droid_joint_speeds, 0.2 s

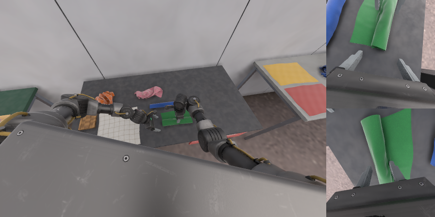R joints 31 -11 -19 51 -58 -89 -30, 483 -20 855, -10 -3 -99, 93 35 -11, 50. L joints 43 38 -97 95 -19 -20 51, 414 121 844, 22 -53 -82, -93 -38 0, 100. Torso joints 943. Base. Head 12 60. Camera 115 14 1622, 49 10 -87, 21 -98 0

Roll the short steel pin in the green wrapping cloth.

[-0.28, 0.07, 0.13, 0.54, 0.00, 0.08, 0.31, 0.52, 0.00, 0.00, 0.00, 0.00, 0.00, 0.00, 0.00, 0.10, 0.000, 0.000, 0.000, 0.00, 0.00, 0.00]
